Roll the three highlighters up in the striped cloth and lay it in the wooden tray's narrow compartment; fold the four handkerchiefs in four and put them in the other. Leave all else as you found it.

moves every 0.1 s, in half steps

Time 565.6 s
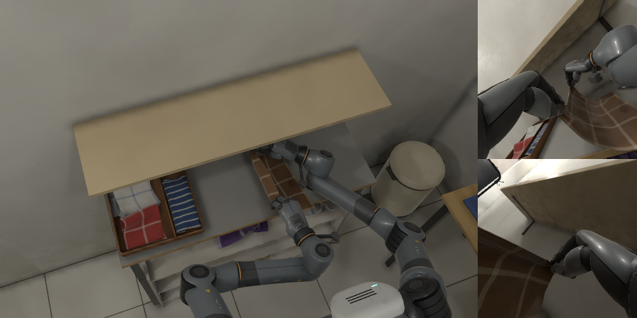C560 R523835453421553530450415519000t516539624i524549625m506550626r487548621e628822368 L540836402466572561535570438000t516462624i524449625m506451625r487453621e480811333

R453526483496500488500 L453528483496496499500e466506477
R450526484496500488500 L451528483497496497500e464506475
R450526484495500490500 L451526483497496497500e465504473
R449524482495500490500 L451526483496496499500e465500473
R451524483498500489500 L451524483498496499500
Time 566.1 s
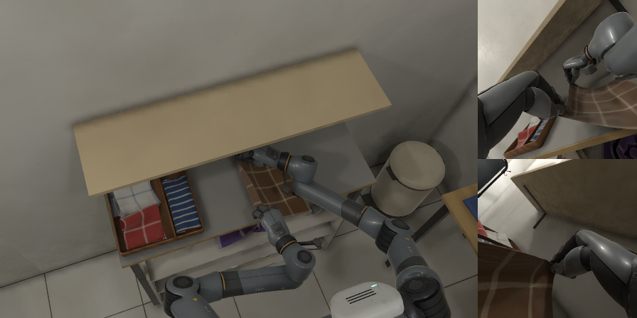C560 R509843448427562527442422522000t516539624i524549625m506550626r487548621e620822370 L527843397465574557539567437000t516462624i524449625m506451625r487453621e470812326

R451522483497500490500 L451524483496496499500
R449520482497500490500 L450524484496496499500
R449522482497502490500 L449522482497496497500
R449520482497500490500 L451522483497496497500e468490472
R459516485496500492500 L460516486498496499500
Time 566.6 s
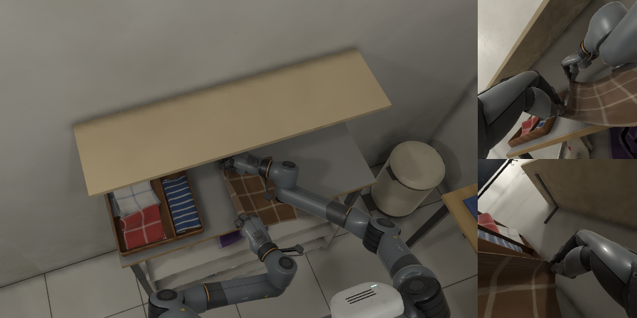C560 R495849444433569526435428524000t516539624i524549625m506550626r487548621e611821371 L513850392464576554542565437000t516462624i524449625m506451625r487453621e460812317

R472508490498500495500 L472510490
R487506495 L485506495
hold
hold
hold
hold
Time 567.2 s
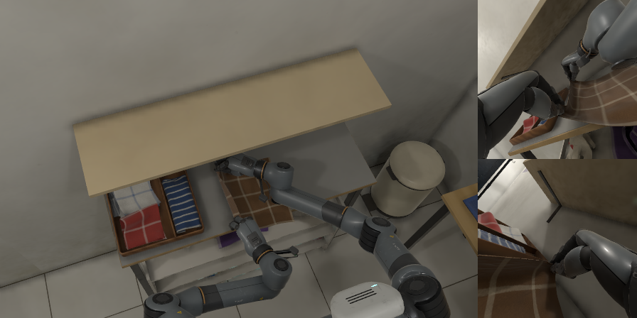C560 R493850443434571525434429525000t516539624i524549625m506550626r487548621e607820371 L510851391464576553543565437000t516462624i524449625m506451625r487453621e458811315

hold
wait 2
R511494504501500503500 L513494505
R524488509502500505500 L526488509
R538482513502500507500 L540480514502502501500
R547476517504500508500 L547474517504504501500e528500533
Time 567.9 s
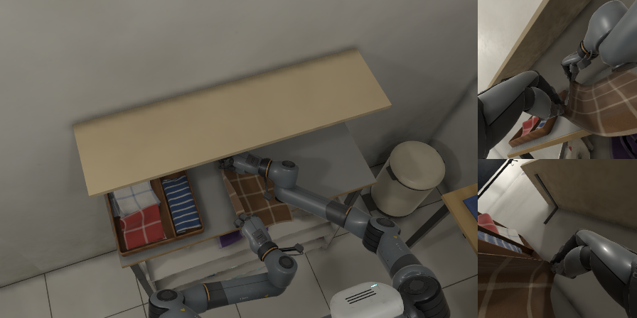C560 R498848444432568526436427524000t516539624i524549625m506550626r487548621e611821371 L515848393464576554542565437000t516462624i524449625m506451625r487453621e461812318

R550472520505500510500 L551470518504504501500
R550472520504500512500 L552470521502504501500
R550472520502500511500 L552470521501504503500
R550470520504500512500 L553470519503504503500
R549470517504500512500 L551468518504504501500e537494532
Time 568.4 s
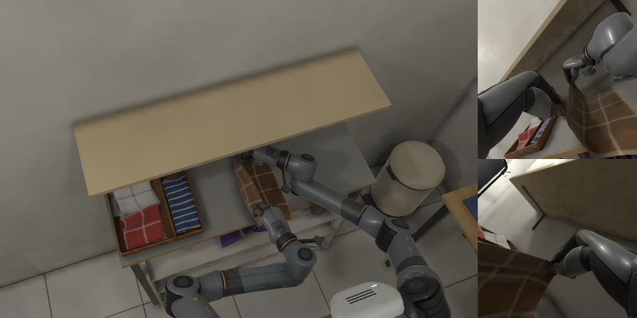C560 R511839450425560528444420521000t516539624i524549625m506550626r487548621e621821370 L529840399464574557539567437000t516462624i524449625m506451625r487453621e471813327

R548470519504500512500 L549468517504504501500e537490532
R548468519506500513500 L548466519504504501500e538490530
R546468519506500513500 L548464519504504501500e537490528
R544466520505500515500 L547462517504504501500e536488525
R544464520505500515500 L547460517504506501500
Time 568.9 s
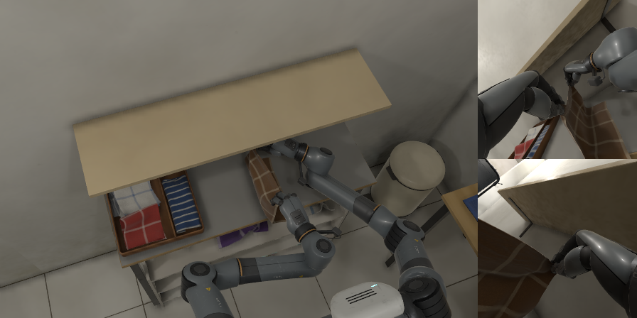C560 R524830455418549531454413517000t516539624i524549624m506550626r487548621e627821369 L543831404465571561536570438000t516462624i524449625m506451625r487453621e482810335

R543462517505502515500 L545460518504506501500
R541462517505502517500 L543458517504506501500
R540462519505500517500 L543458515504506501500
R542464519507500517500 L543460515504506501500e534478523
R544464520507500517500 L545464516504506501500
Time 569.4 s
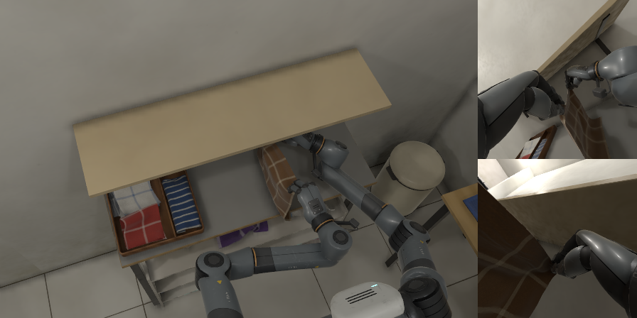C560 R536819460412534534468406512000t516539624i524549624m506550626r487548621e630821368 L555820409467569565531573439000t516462624i524449625m506451625r487453621e491805341

R546470519507500517500 L549466517504506501500
R548474519507502517500 L552470516504506501500
R549480517505502515500 L552476516504506501500
R543486515504502512500 L544482514502506501500
R529492513503502510500 L533488510e523486508
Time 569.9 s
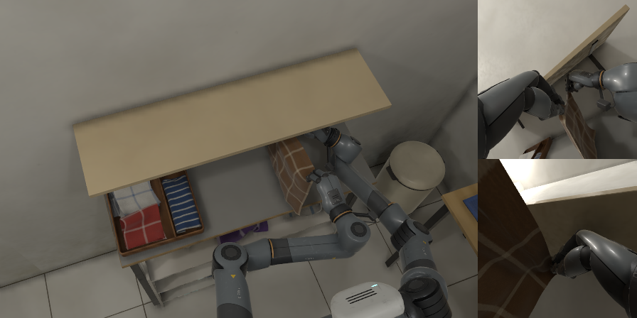C560 R549812464409520536482402507000t516539624i524549624m506550626r487548621e632820369 L568812414469566568527575440000t516461624i524449625m506451625r487453621e502802345

R514496507502502505500 L516496503500504500500
L504500499
hold
hold
hold
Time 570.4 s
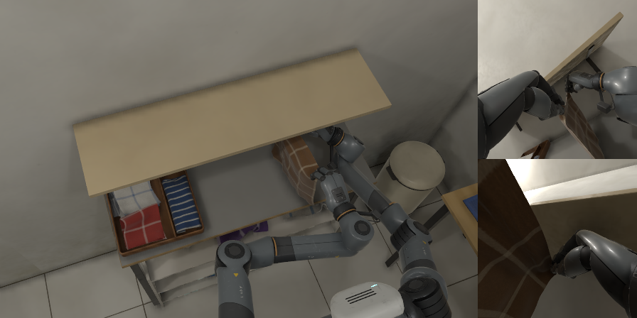C560 R551811465409517537484401506000t516539624i524549624m506550626r487548621e631820369 L570812415470566569526575439000t516461624i524449625m506451625r487453621e503800346

hold
hold
hold
hold
hold
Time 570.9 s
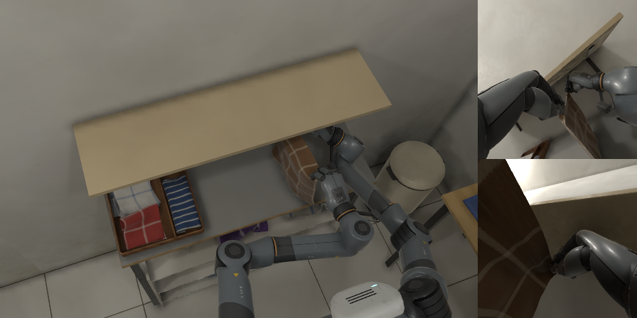C560 R551811465409517537484401506000t516539624i524549624m506550626r487548621e631820369 L570812415470566569526575439000t516461624i524449625m506451625r487453621e503800346

hold
R486504497499500496500 L491504495
R473510492496498492500 L480510491500498500500
R460516488493498489500 L469518487501496498500
R452522487495498485500 L459526483501494498500
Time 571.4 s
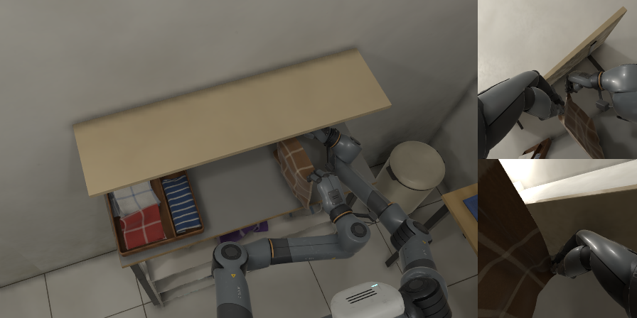C560 R547813464409523535479403509000t516539624i524549624m506550626r487548621e631820369 L566814414470566569527575440000t516461624i524449625m506451625r487453621e500802345

R450526484495498483500 L457530483498494499500
R452526485495500485500 L457532483498496499500
R452530485495500485500 L455534482496496499500e462512487
R452532485495500485500 L455536482496496499500e463510485
R455532484495500485500 L457534485496496499500e466514482
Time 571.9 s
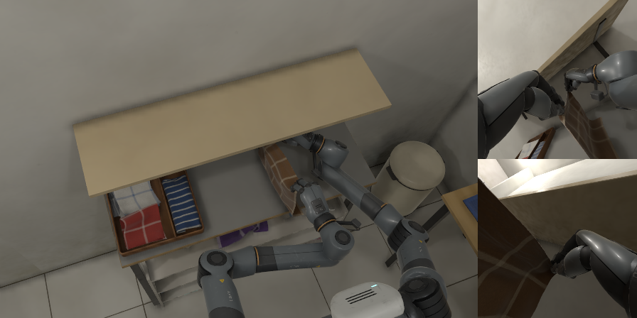C560 R534822460413537533465407513000t516539624i524549624m506550626r487548621e629821369 L555822409467568566531574440000t516461624i524449625m506451625r487453621e491806341

R457532485495500485500 L455536484496494499500e467516480
R457532485496500486500 L455538482497494497500e467514480
R458530487496500488500 L457536483497496497500
R456532486496500488500 L455536484496496499500
R455532484496500488500 L455534484494494498500
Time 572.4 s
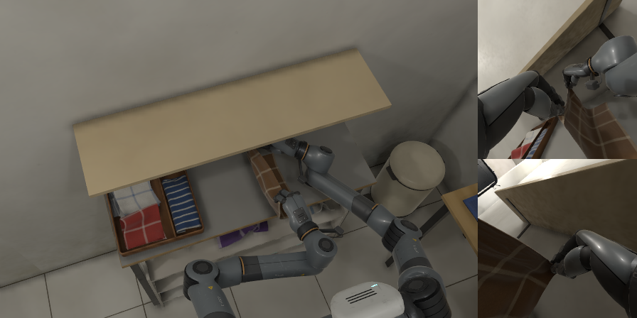C560 R522831456419549531454413517000t516539624i524549624m506550626r487548621e625821370 L543832405466570563534571439000t516461624i524449625m506451625r487453621e481810335

R455530484496500488500 L455532484
R455528484496500488500 L455530484496496499500
R454528486496502488500 L453530483496496499500e466502477
R451526483496500488500 L453528483496496499500e466500477
R451524483496500488500 L453528483496496499500e466502475
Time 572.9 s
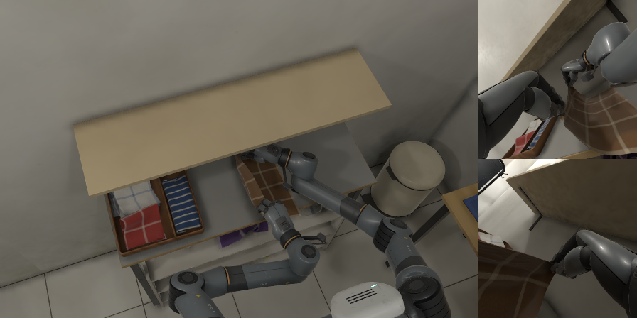C560 R509840451425559528444420521000t516539624i524549625m506550626r487548621e618821371 L530841401465573559538569438000t516461624i524450625m506451625r487453621e472812328

R451526483496500488500 L453526483497496497500e467500473
R453524483497500490500 L453526483497496497500
R451524483497500490500 L453526483496496499500
R451524483497500490500 L451526483496496499500
R452520485497500490500 L453522483497496497500
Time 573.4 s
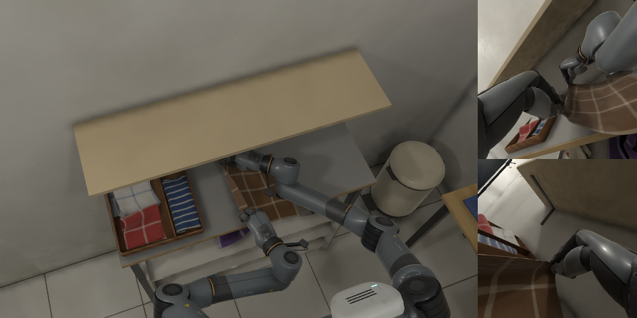C560 R496847447431567526437426524000t515539624i524549625m506550626r487548621e608820371 L517848396464575555541566437000t516461624i524450625m506451625r487453621e463812320

R460516486496500492500m500491495 L462518487499496497500e476492479
R472512490498500495500 L472512490498496499500
R487506495 L485506495
hold
hold
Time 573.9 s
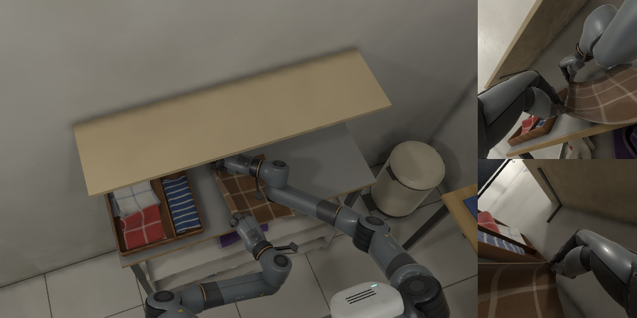C560 R489850444434571525434429525000t515539624i524549625m506550626r487548621e603819371 L510851394464576553544564437000t516461624i524450625m506451625r487453621e459811316

hold
hold
R509498503501500498500 L508496503
R519494507499500497500 L519492507498502499500
R528490510498500495500 L530490511
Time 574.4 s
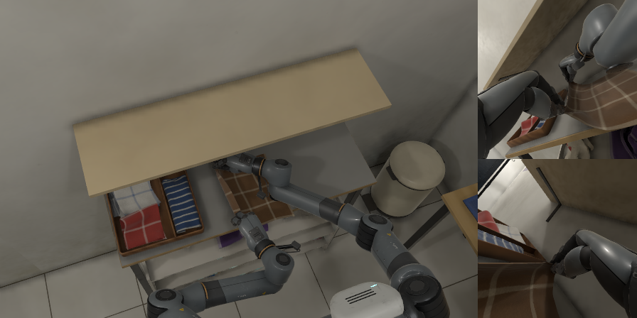C560 R492849445435572524433430525000t515539624i524549625m506550626r487548621e605818372 L513850395464577553543564436000t516461624i524450625m506451625r487453621e460811317

R535488515498498495500 L536488511498500499500
R539490516498496495500 L538490512496500499500
R541492515498496493500 L541492515495500496500e529504527
R541496515498498493500 L541494515e530502528
R541498517498498493500 L540496514496500499500
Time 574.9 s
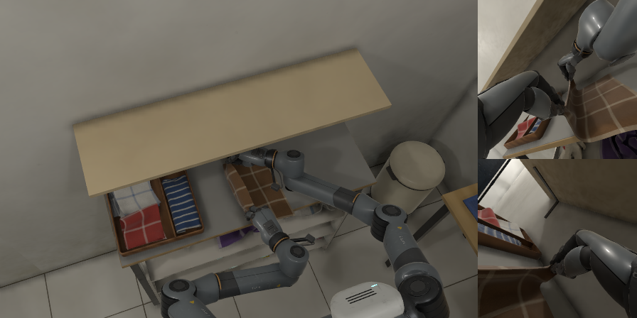C560 R504847449439576522428435525000t515540624i524549625m506550626r487548621e614812377 L524848399466579550545561435000t516461624i524450625m506451625r487453621e468813324

R539500516496496492500 L540500514494500498500
R539504516497496490500 L540504514495500496500
R539508516497496490500 L540508514495502496500
R539510516497496490500 L540512514495502496500
R537512515497496490500 L538514513495500496500e534506517
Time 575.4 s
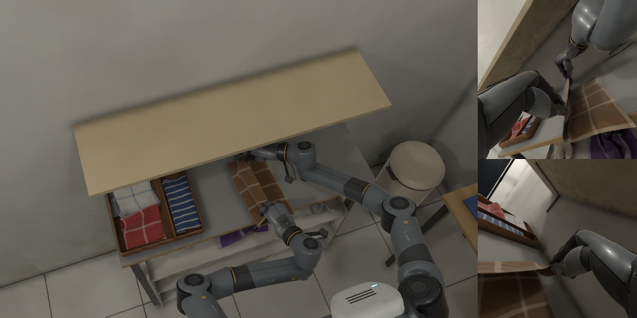C560 R514849453445581517422442524000t515540624i524549625m506550626r487548621e619805381 L535850403468583546546556431000t516461624i524450625m506451625r487453621e478816328

R538516513497496490500 L536516513496500494500e533504516
R535518515497494490500 L536518513494500494500
R533522514497494490500 L536520513493500495500
R531524513499496491500 L533522514495500496500
R529526513499496491500 L529526513495500496500
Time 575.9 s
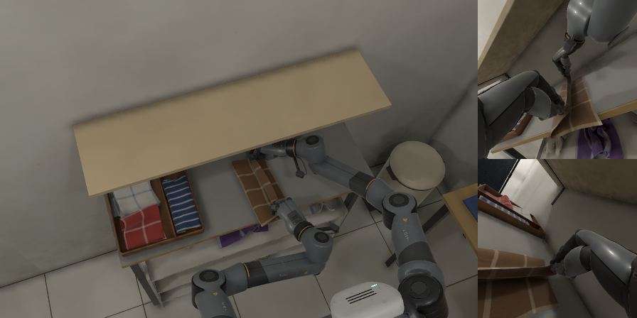C560 R524856457451586513417449522000t515540624i524549625m506550626r487548621e619802382 L544856407471586542549551429000t516461624i524450625m506451625r487453621e487818332

R528530510497496490500 L528530510493500495500
R524530509496496492500 L524528509493500495500
R516526508498496493500 L519524507495500496500
R511518506 L513518505497502497500
R506510502 L506510502
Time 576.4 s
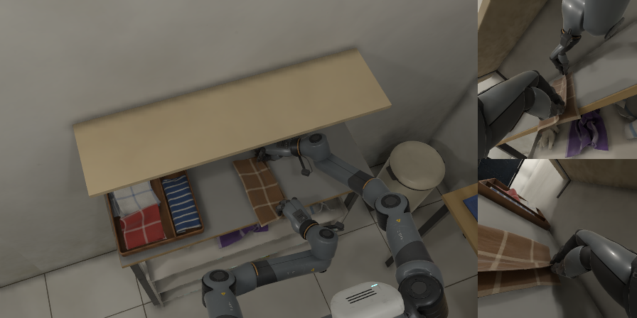C560 R529862459456589510413454520000t515540624i524549625m506551626r487548621e615803382 L549863409474589538550546426000t516461624i524450625m506451625r487453621e494820332

R502504501501500498500
R500500500
hold
Rm500491495
Rt503517493i499492496m500495496r500502500 Lt503483494i499509496m500504497r500498500
Rt502509497i500497498m500498497r500503500 Lt502491497i500503498m500500498r500496500
Rt502497499i501509501m500506498r499508500 Lt501503499i501493500m500492499r499493499
